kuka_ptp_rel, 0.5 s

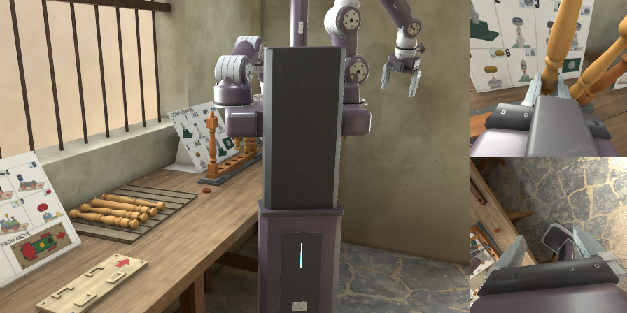R joints 76 -12 14 135 23 41 135, 176 -406 1212, 27 -1 -96, -71 -68 -19, 94. L joints -24 65 29 71 73 -64 -16, 586 160 980, 69 63 -36, 67 -74 0, 30. Torso joints 865. Base. Camera -1339 220 1378, 97 -2 -26, -3 -100 -1

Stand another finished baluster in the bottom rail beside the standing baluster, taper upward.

R: PTP_REL {A1 -0.04, A2 0.09, A3 0.01, A4 -0.07, A5 0.00, A6 -0.03, A7 0.04}
L: PTP_REL {A1 -2.85, A2 6.69, A3 -1.94, A4 -5.68, A5 2.89, A6 -1.89, A7 -1.51}
L: GRIP(19.6)
